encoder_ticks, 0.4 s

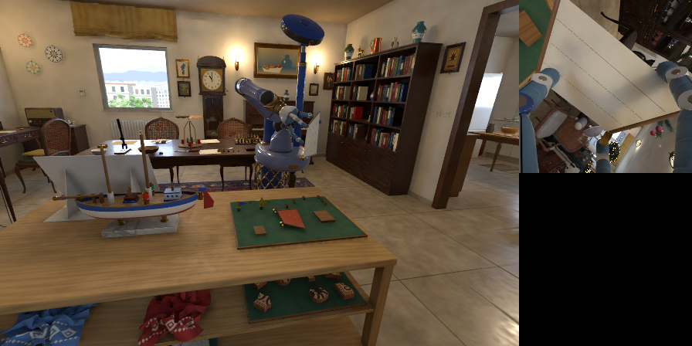R joints 91 49 92 114 0 25 -57, 591 -30 374, 66 58 -48, 40 27 87, 123, tips 0 -65 150, 64 32 149, -64 32 149. Torso joints 576. Base. Camera 1578 -429 507, -93 18 -31, 18 98 2
3081,2609,3097,3346,2051,2331,1403,123,0,-65,150,64,32,149,-64,32,149,576,0,0,2048

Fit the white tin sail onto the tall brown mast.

3082,2609,3099,3347,2052,2331,1403,108,0,-65,150,51,30,151,-50,29,151,576,49,-104,2048
